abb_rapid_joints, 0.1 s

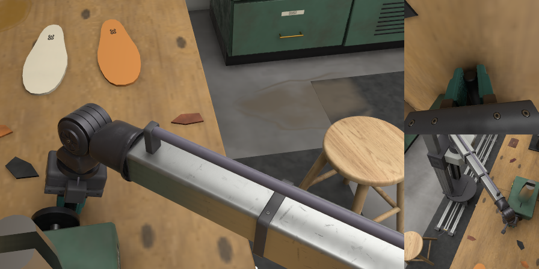R joints 41 190 190 12 -76 -132, 697 -512 904, 32 0 -95, -95 1 -32, 20. Torso joints 607. Camera 552 46 1621, -12 -68 -72, -99 17 0
MoveAbsJ [41.0,189.8,189.8,12.3,-76.0,-131.9], vmax, fine, tool0;
g_MoveTo 20.0;
Set_torso [607.4];

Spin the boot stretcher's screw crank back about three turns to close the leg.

MoveAbsJ [42.2,180.9,180.9,15.2,-73.3,-133.8], vmax, fine, tool0;
g_MoveTo 17.8;
